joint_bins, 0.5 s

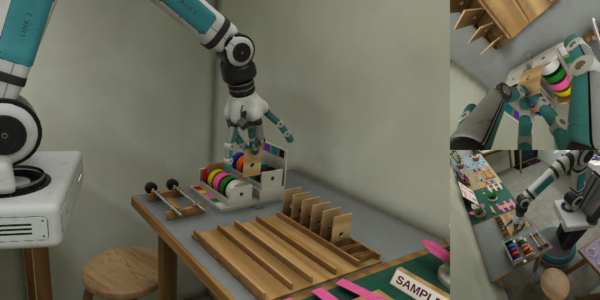R joints -17 11 114 9 38 -98, 567 183 156, 26 18 -95, -34 94 8, 1, tips 0 -7 146, 89 -29 145, 6 8 147, -6 8 148, -90 -29 145. Torso joints 593. Base. Camera 300 -808 448, 19 94 -28, 98 -18 4

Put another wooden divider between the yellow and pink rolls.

85 123 136 106 121 186 0 128 128 128 128 128 128 128 128 128 128 128 128 129 128 128 128 128 128 128
